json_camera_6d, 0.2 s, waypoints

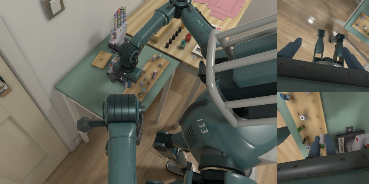R -51 -36 971, -7 54 84, -85 -47 23, 15. L -42 146 578, -5 54 84, 25 -81 53, 110. Base. Camera 877, 5 -54 -84
{"right": {"position": [-0.051, -0.036, 0.971], "rotation": [-0.520, 0.701, -0.489, -0.852, -0.469, 0.234], "gripper": 0.015}, "left": {"position": [-0.042, 0.146, 0.578], "rotation": [-0.968, -0.235, 0.088, 0.245, -0.810, 0.533], "gripper": 0.110}, "base": [0.000, 0.000, 0.000]}

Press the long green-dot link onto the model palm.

{"right": {"position": [-0.059, -0.081, 0.948], "rotation": [-0.524, 0.701, -0.483, -0.849, -0.471, 0.239], "gripper": 0.000}, "left": {"position": [-0.042, 0.146, 0.578], "rotation": [-0.968, -0.235, 0.088, 0.245, -0.810, 0.533], "gripper": 0.110}, "base": [0.000, 0.000, 0.000]}
